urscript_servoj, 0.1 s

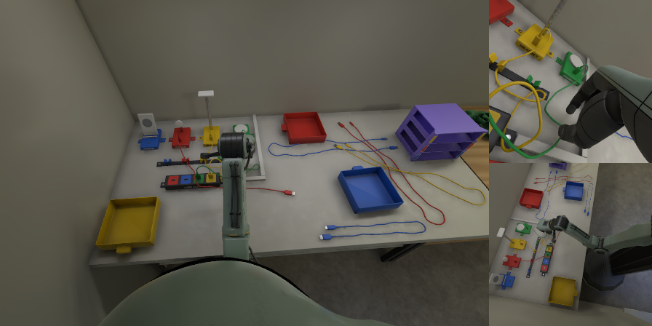R joints 15 17 114 -10 -93 2, 619 -172 49, -2 -11 -99, 92 -39 2, 11, tips 19 35 149, 21 78 150, 8 52 89, -13 49 79. Torso joints 547. Base. Head -17 51. Camera 102 -22 720, 60 -18 -78, -29 -96 0
servoj([0.2669, 0.2958, 1.9856, -0.1732, -1.6225, 0.0353])
rq_move(230)
set_thumb([0.019, 0.035, 0.149])
set_index([0.021, 0.078, 0.150])
set_middle([0.008, 0.052, 0.089])
set_ring([-0.013, 0.049, 0.079])
set_torso([0.547])
set_base([0.000, 0.000, 0.0000])
set_head([-0.2980, 0.8988])

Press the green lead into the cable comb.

servoj([0.2565, 0.2739, 1.9801, -0.1992, -1.5849, 0.0217])
set_index([0.020, 0.078, 0.151])
set_ring([-0.013, 0.048, 0.079])
set_head([-0.2953, 0.8981])
